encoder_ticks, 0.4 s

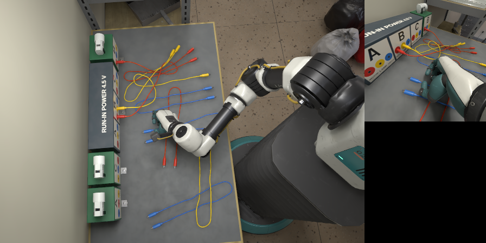R joints -20 24 101 -22 -86 141, 274 -495 34, 40 -25 -88, -53 -85 0, 8, tips 17 30 106, 18 64 108, 7 43 74, -10 40 66, -22 40 59. Torso joints 418. Base. Camera 404 -213 1094, -20 -20 -96, -71 70 0
1825,2324,3197,1796,1067,3658,8,17,30,106,18,64,108,7,43,74,-10,40,66,-22,40,59,418,0,0,2048

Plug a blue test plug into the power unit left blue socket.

1882,2313,3099,1787,1118,3652,8,17,30,106,17,65,108,7,43,74,-10,40,66,-21,40,59,418,0,0,2048
